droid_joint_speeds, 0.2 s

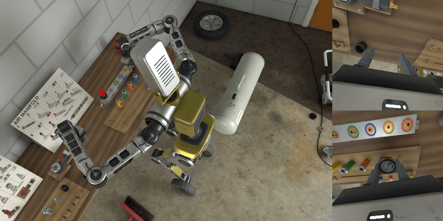R joints 114 47 -109 102 -74 86 -135, 442 -211 926, 0 0 -100, 12 -99 0, 41. L joints 122 73 -110 104 101 -98 30, 399 375 957, 0 0 -100, 0 -100 0, 70. Torso joints 315. Base. Camera -395 591 2234, 32 -40 -86, -88 -46 -12

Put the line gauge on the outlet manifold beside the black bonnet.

[-0.22, -0.73, 0.20, -0.61, 0.07, -0.01, -0.41, 0.72, 0.00, 0.00, 0.00, 0.00, 0.00, 0.00, 0.00, 0.37, 0.000, 0.000, 0.000, 0.00]
